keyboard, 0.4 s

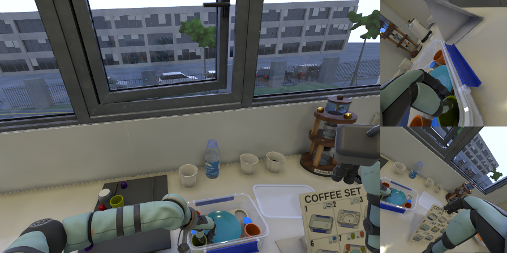R 185 182 151, 0 100 0, 38 0 93, 81, tips 13 -10 103, 18 89 104, 3 90 105. L 23 591 373, 1 100 2, -91 2 -40, 6, tips 12 -29 104, 18 -46 106, 4 -49 105. Base. Camera 1394, -2 43 90, 100 5 0

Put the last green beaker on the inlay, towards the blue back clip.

L> r2 z13 thumb 1 1 0 index 1 -4 0 middle 0 -2 0
